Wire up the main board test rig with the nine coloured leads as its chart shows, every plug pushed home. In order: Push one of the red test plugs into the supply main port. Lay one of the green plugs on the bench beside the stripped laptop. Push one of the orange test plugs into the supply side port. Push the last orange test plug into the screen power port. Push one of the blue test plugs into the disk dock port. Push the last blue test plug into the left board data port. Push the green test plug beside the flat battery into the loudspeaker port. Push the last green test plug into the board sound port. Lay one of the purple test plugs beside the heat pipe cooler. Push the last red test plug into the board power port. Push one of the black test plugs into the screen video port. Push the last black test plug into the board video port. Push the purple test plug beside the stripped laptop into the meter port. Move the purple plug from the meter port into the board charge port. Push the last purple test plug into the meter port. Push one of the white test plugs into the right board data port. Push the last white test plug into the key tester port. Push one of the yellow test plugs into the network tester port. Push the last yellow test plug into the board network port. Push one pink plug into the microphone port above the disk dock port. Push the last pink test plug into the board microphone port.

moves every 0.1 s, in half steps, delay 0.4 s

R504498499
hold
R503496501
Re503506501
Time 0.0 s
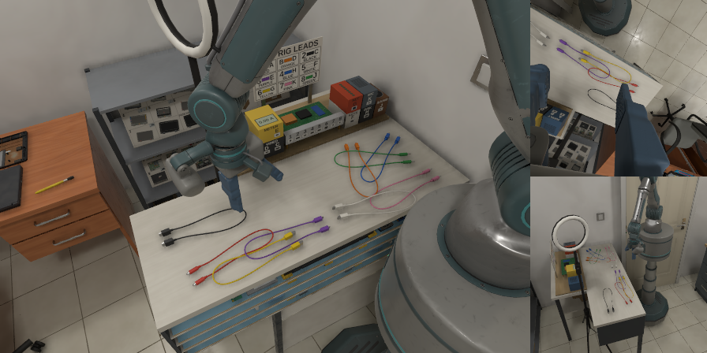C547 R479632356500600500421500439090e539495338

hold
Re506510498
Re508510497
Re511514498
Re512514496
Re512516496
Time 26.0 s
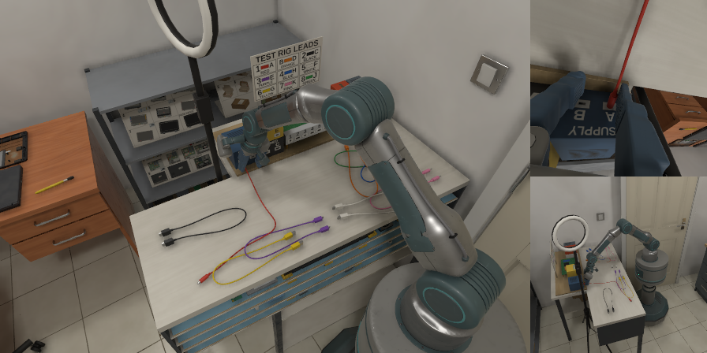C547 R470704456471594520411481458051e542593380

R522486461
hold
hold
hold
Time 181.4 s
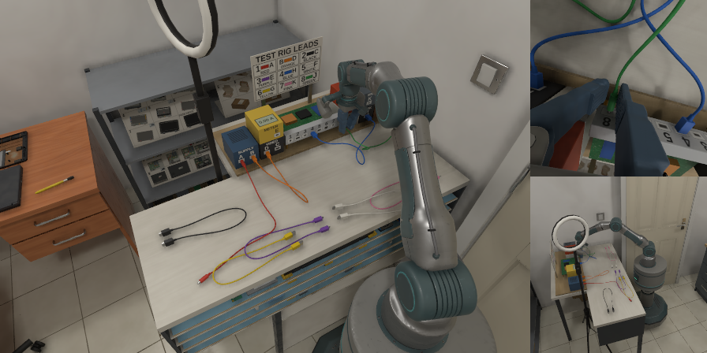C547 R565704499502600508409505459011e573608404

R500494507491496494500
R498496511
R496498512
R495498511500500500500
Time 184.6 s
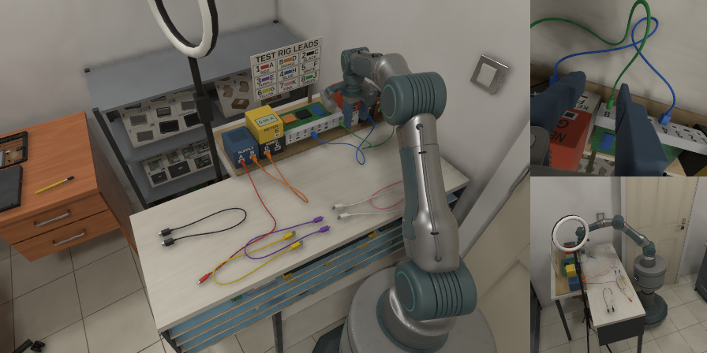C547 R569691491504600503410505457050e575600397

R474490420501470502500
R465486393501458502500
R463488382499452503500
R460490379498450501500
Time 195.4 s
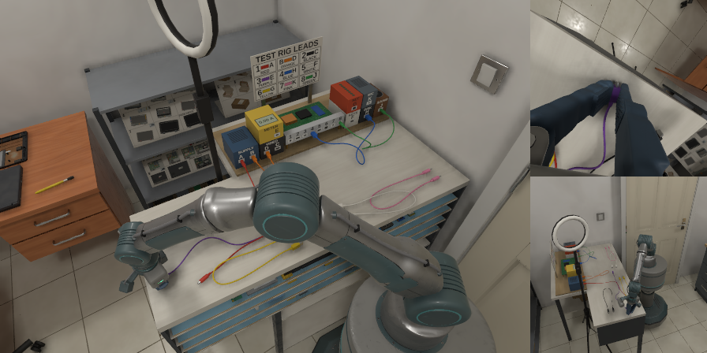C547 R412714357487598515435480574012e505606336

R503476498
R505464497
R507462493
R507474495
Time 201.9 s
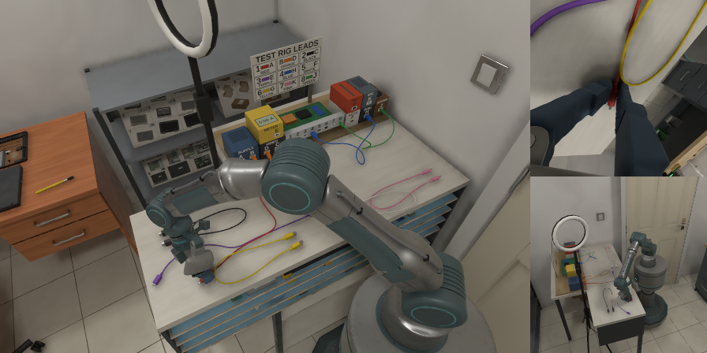C547 R448714356526592472565462434013e509604349

R503504498498500501500
R503498498498500501497
R503488498
R503470498
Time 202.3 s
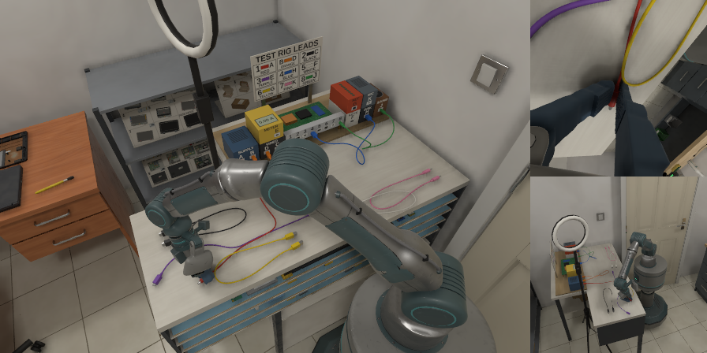C547 R448714356526592471565461434009e509605350

R503454498
R504452499
R502460499
R502474499
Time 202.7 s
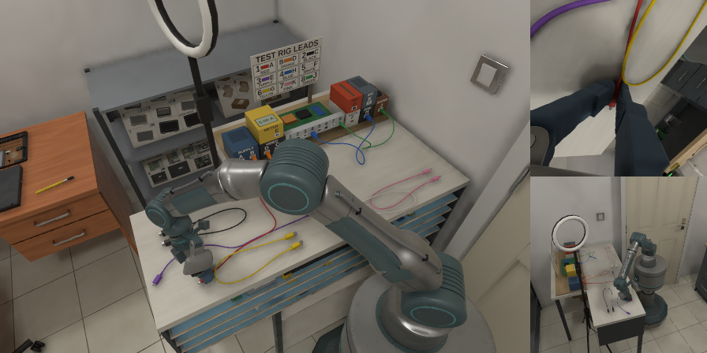C547 R448713356526592471565461435009e510604349

hold
hold
hold
hold
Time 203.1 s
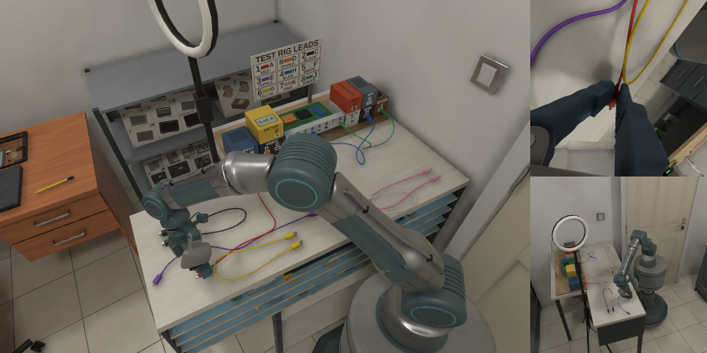C547 R449705356526592471565461435009e512601349

hold
R496490522500522500500
R490482548500546500500
R498470567500560500500
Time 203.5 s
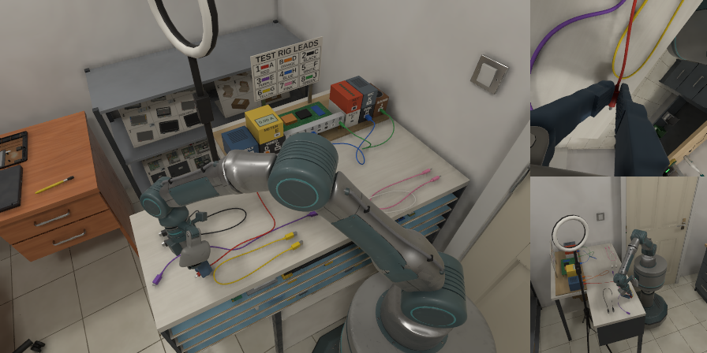C547 R448704356526592471565461435009e513601348

R509460569501564502500
R525450565501560502500
R538448562501554502500
R545448559501548502500
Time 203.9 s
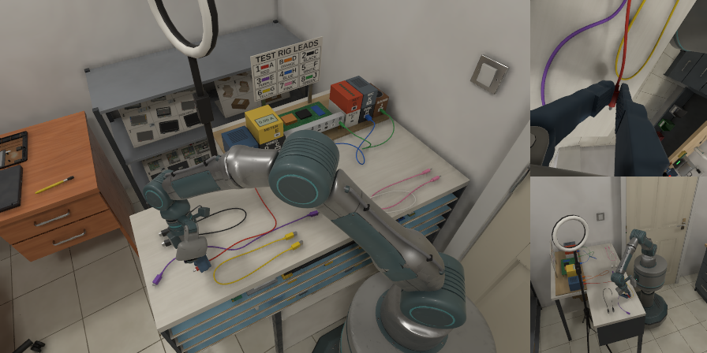C547 R447702363520592466549460422009e515600354

R549448556500544500500
R553452556500544500500
R556456556500544500500
R560462558500544500500
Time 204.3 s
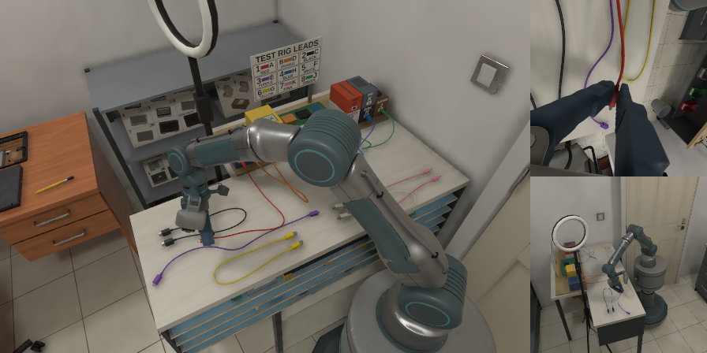C547 R452692377503592461513461409009e528593358

R561468560500546500500
R564476561502546499500
R566482561502544499500
R566486561500544500500
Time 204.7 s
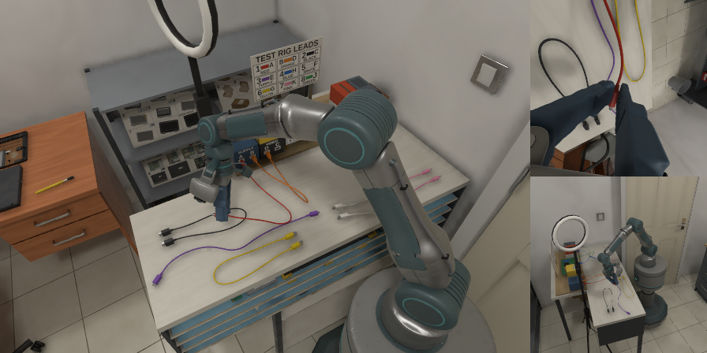C547 R461683388492592461486461409009e537587359

R566490561500544500500
R569492562502544499500
R568494563502542499500
R566496564502538499500
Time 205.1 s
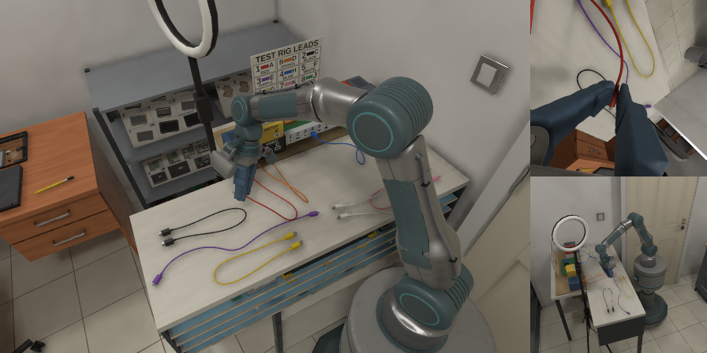C547 R476678403478592467454460421009e551582360

R563500566502534499500
R561506567502530499500
R559510568502526499500
R558514570502522499500
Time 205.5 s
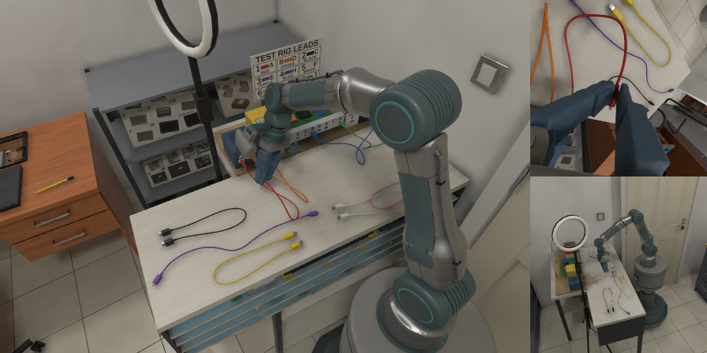C547 R490677417468592475431460440009e559580360

R553518570502518499500
R553522570502516499500
R552522571502514496500
R553518573503510493500
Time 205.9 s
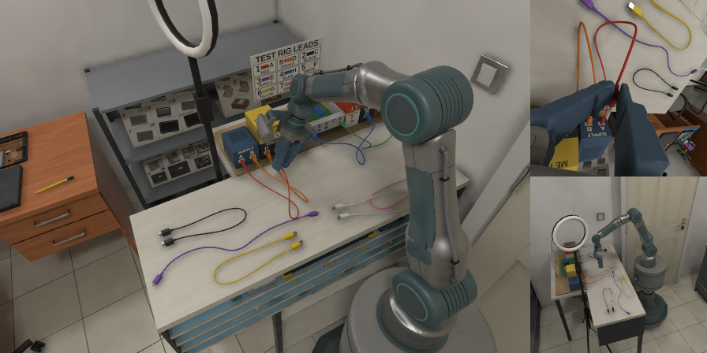C547 R501678430464592482421460454009e563580363

R550518572505506487500
R543534565509498477500
R529552556512490468500
R507562553511490473500
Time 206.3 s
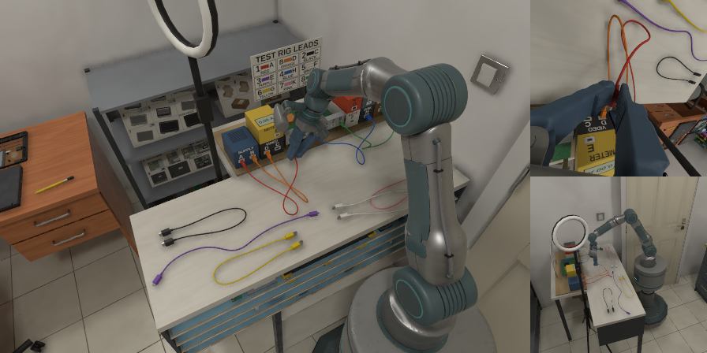C547 R514684448464592487415462465009e565585375

R493560553508494483500
R486546546504496492500
R483530536
R489512520
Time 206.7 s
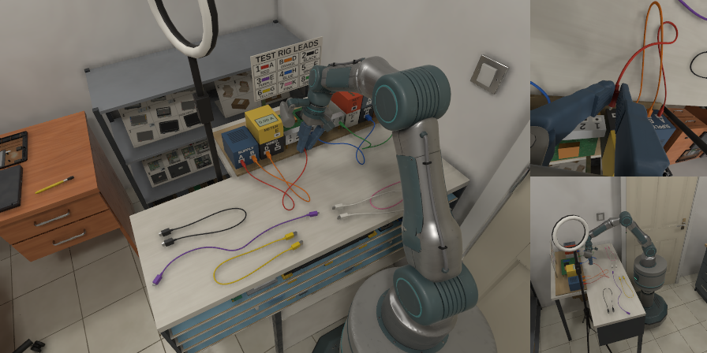C547 R521692462480598492411478461009e561593385

hold
hold
hold
hold
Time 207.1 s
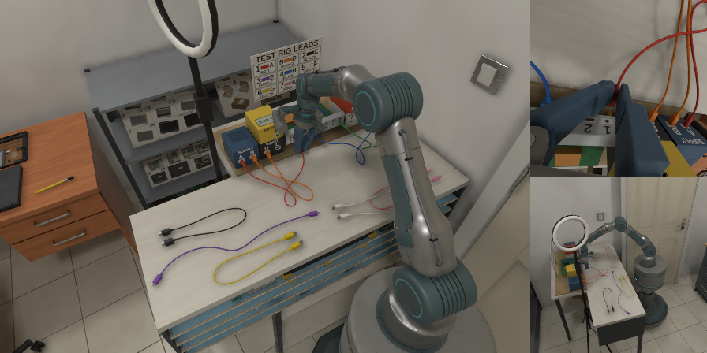C547 R519702471485599493411484458009e557600393

hold
R499498496
R498498494
hold
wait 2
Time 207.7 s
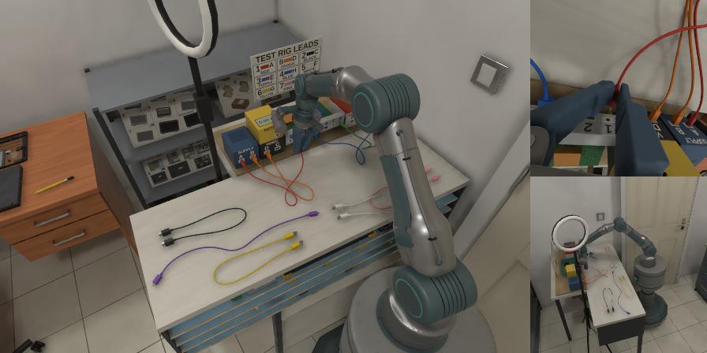C547 R518702471485599494411484458009e557600393

R495496511
R489496522499502498500
R487500523
R491498516
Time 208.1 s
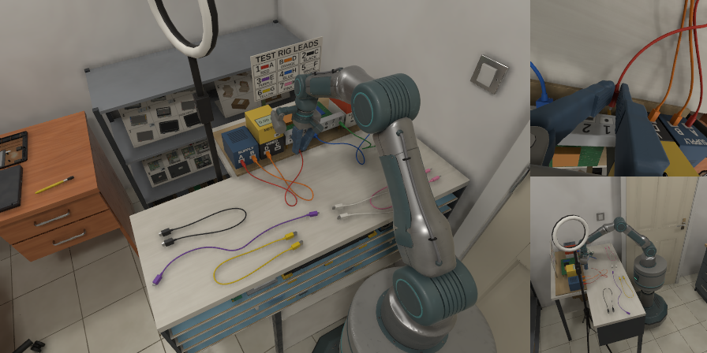C547 R518702471485599494411484458009e557600392

R494496509
R497496507
R496498505
R498498504
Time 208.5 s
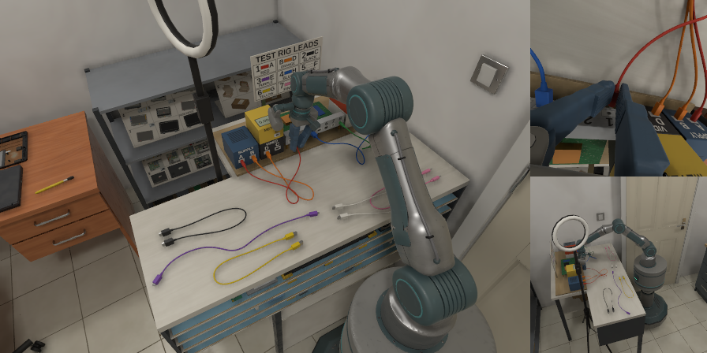C547 R516702475486599493410484459009e556604396

R498498501
hold
R500496500503500501500
hold
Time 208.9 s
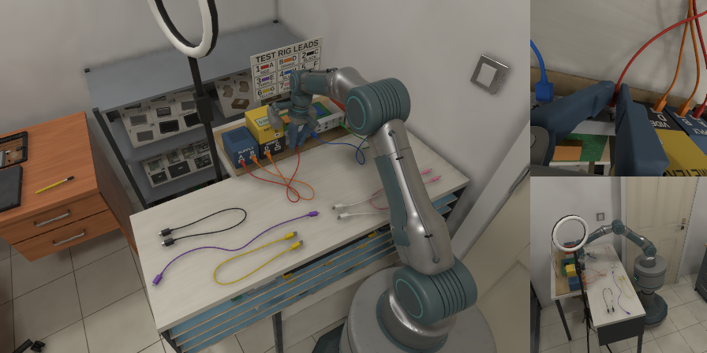C547 R515702477486599493410484459009e555605397

hold
R499496503
R498496504
hold
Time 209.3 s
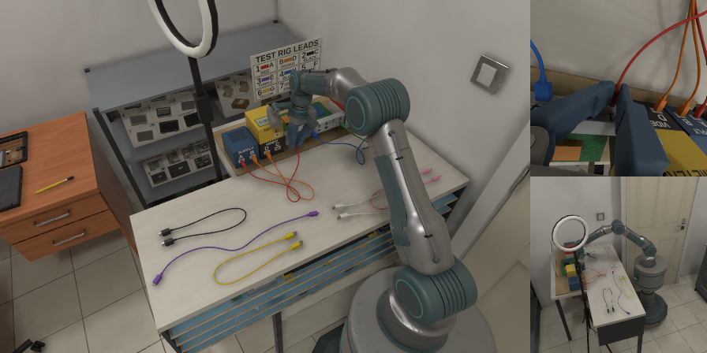C547 R515702477486599494410484459008e555605397

hold
R499496503500500500508
hold
hold
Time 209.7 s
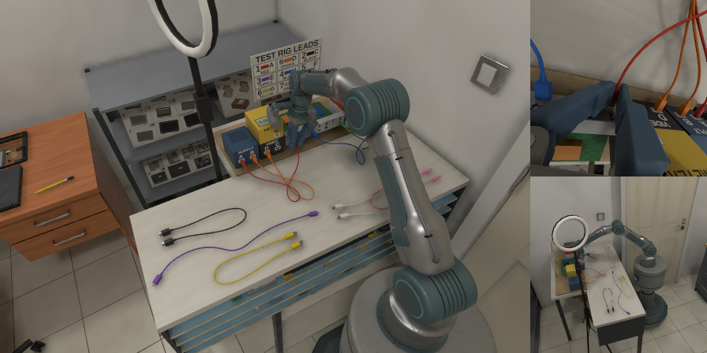C547 R515702477486599493410484459008e555605397

hold
R501498497503500501500
R502504492511498505500
R501510487517498508500
R502508489
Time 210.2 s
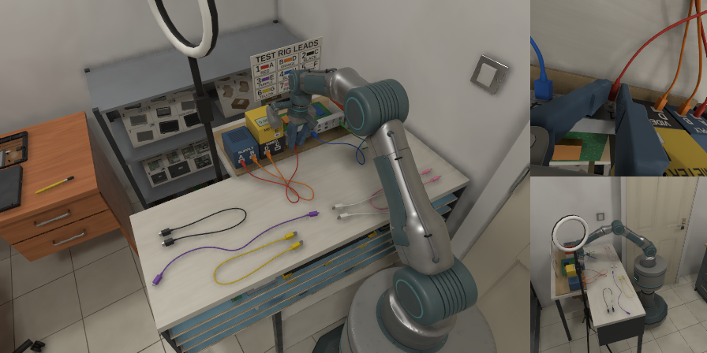C547 R515702478486599493410484459016e555606398

R501500494504500502500
hold
hold
hold
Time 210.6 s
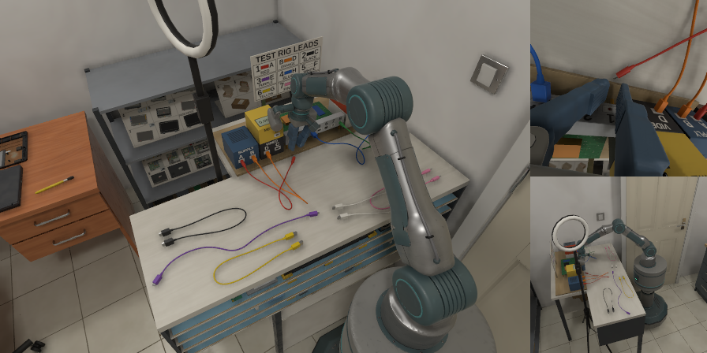C547 R515704476483599501411485457016e556601394

hold
R501498497500500500484
hold
hold
hold
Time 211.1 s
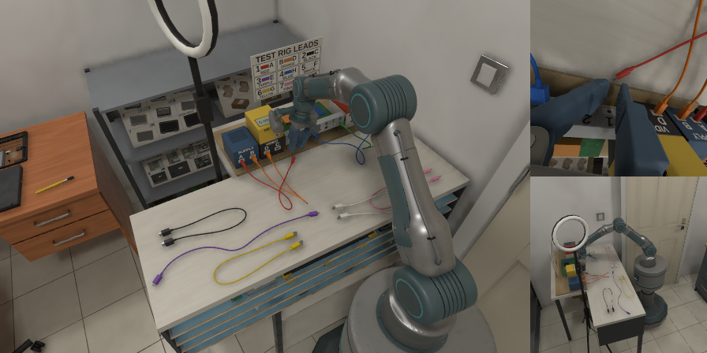C547 R515704476482598501411484457016e557601394

R497498499501500504500
R497496502497502514500
R496496505496502515500
R497496507
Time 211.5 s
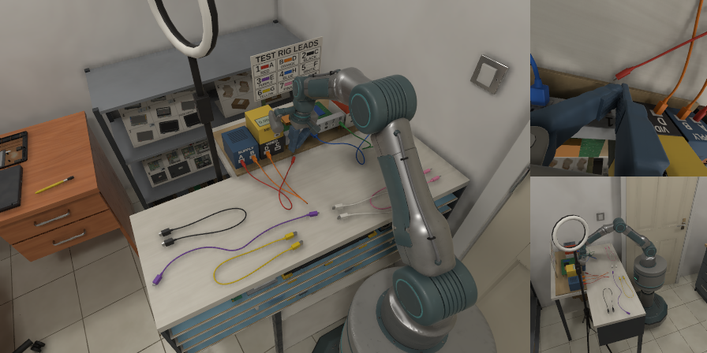C547 R515704476482598501411484457000e557601394

hold
R497498499
hold
hold
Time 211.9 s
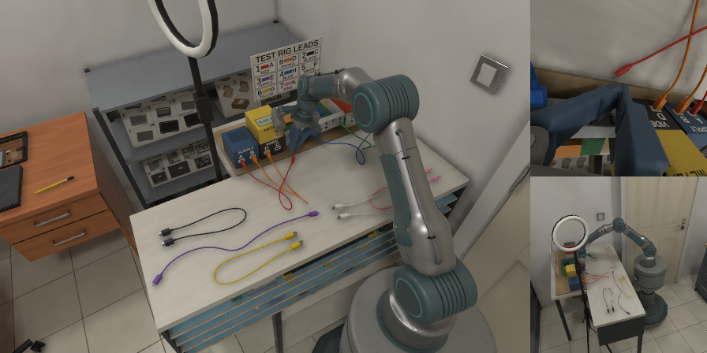C547 R514704478475597499412477458000e558602395

hold
R506488491500500500518
R512476482
R520464469
R528460459
R531456454
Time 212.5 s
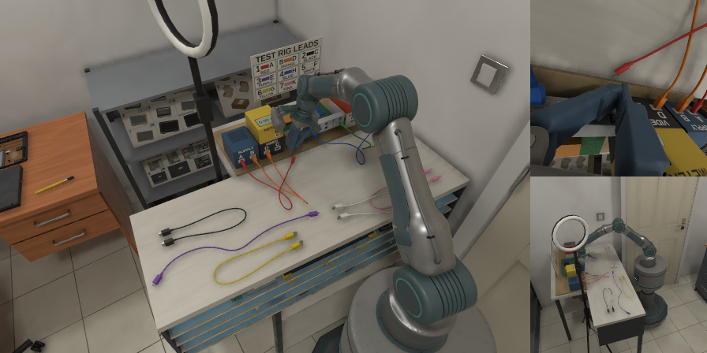C547 R514704478475597499412477458000e558602395

R530456455
R517470471
R505488487
hold
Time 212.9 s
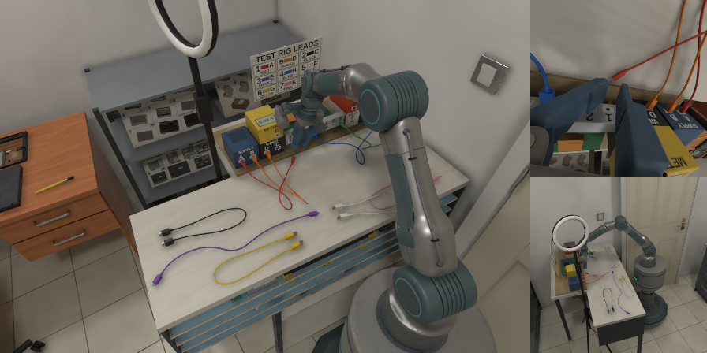C547 R518698472475597499412477458018e561596389

R499498498
R499496498500502500522
R493496497499520503500
R486496497502540506500
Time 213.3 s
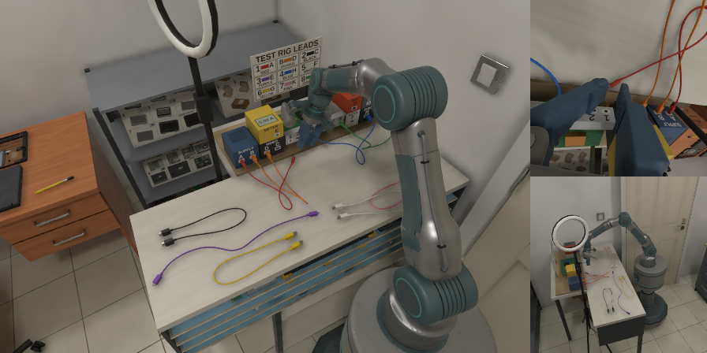C547 R522692467475597499412477458018e564591383

R480500499501554509500
R477510499501562509500
R478524500503562508500
R482534498505556507500
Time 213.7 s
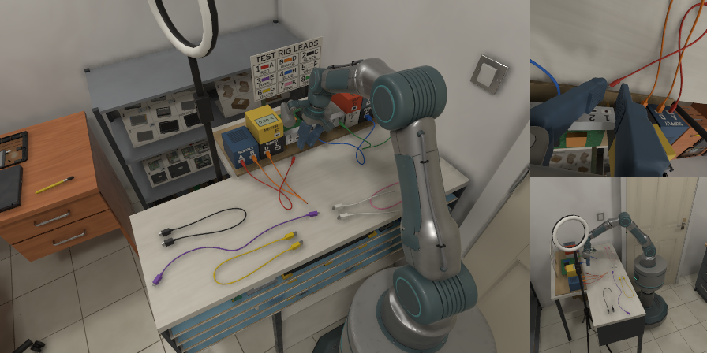C547 R521692467473596501409475467038e564589382

R486532497505544507500
R492524498503532505500
R494512499501518502500
hold
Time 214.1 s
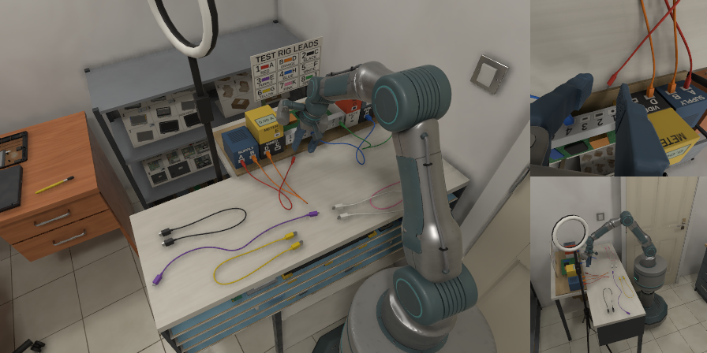C547 R516696467471595515405470508040e562588378

hold
hold
hold
R502516503503500508472
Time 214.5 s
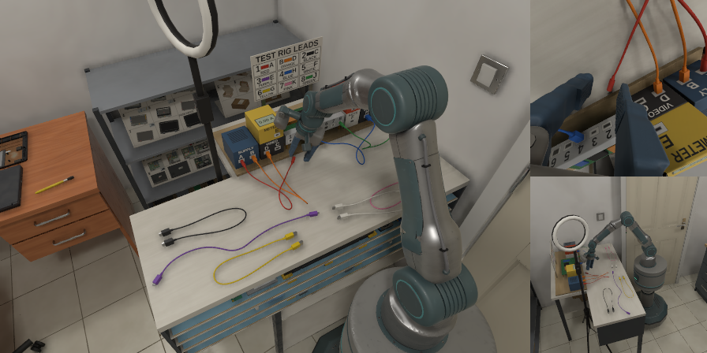C547 R514701467473594521409468527040e561588378

R502534506507502514500
R503538508506502515500
R502530506505502511500
R497526507503502508500
R492526506
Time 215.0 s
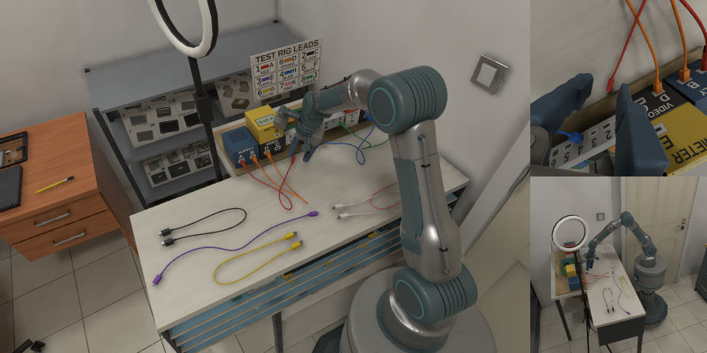C547 R514703468470593523411464527039e561589380

R492522506
R493518505
R496512501
R496510501
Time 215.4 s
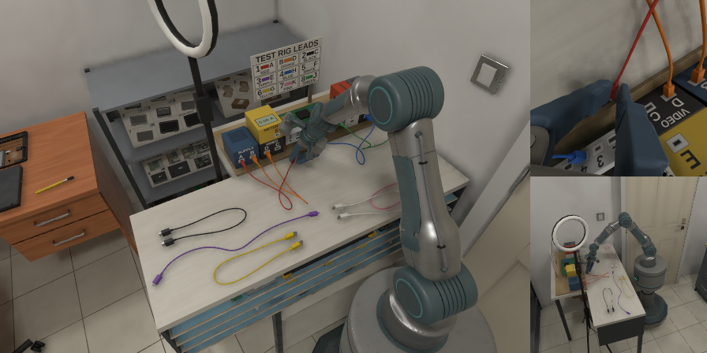C547 R514710470463589526414457527012e561592384

hold
R494510502
hold
hold
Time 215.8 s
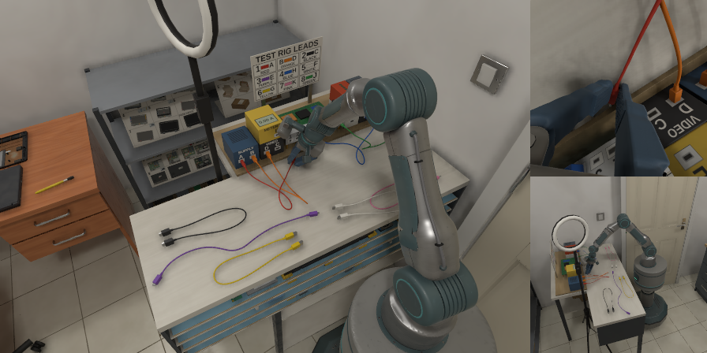C547 R513713470463589526414457527011e560593386

R494510502503500501497
hold
hold
R501498497500500500500
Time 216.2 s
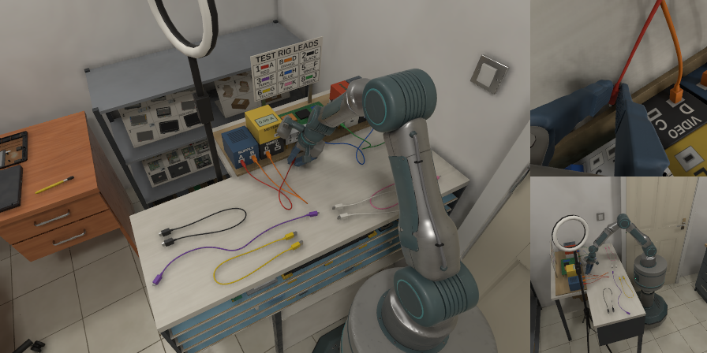C547 R513713470464590525414458527011e560593386

hold
hold
hold
R501498497502500499504
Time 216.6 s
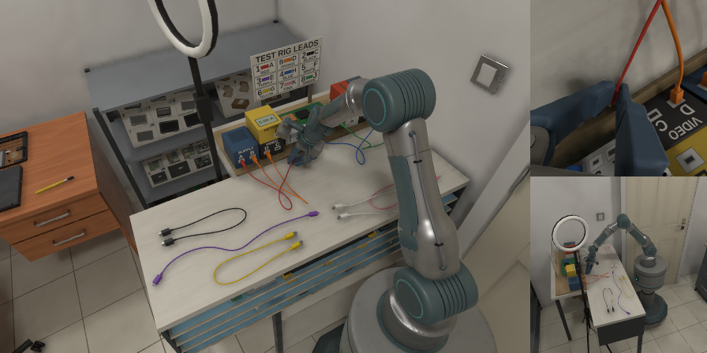C547 R513714471464590525413458527008e560593386

R499496496
R496490488
R494484480
R490482468500500500497
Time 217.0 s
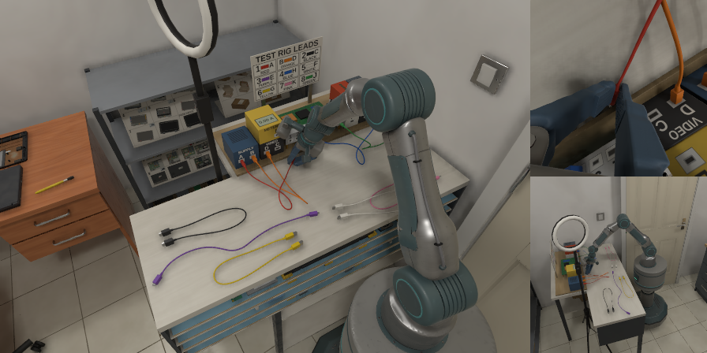C547 R513714471464590525413458527008e560593386

R489480466
R489472474
R493464483
R499460491
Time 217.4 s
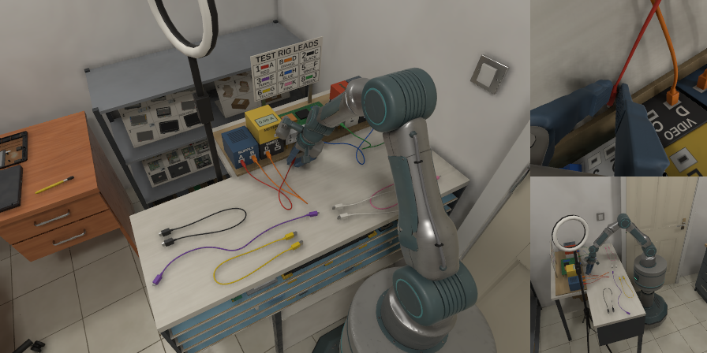C547 R512712468465590525413458527012e560591382

R501464497
R500478500
hold
hold
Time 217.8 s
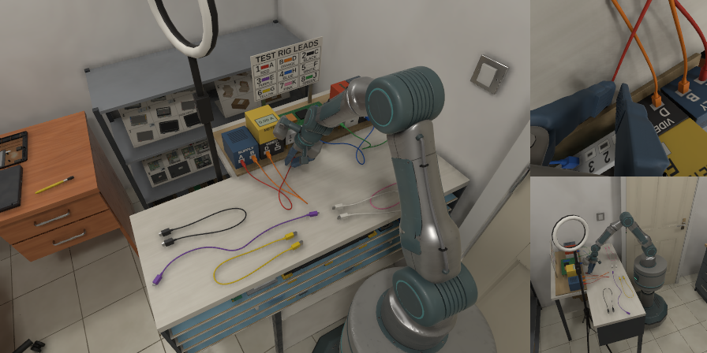C547 R510706463465590525413459527007e561587377

R509494506499500496533
R518492512497500492500
R521490517496498488500
R521492517496498488500
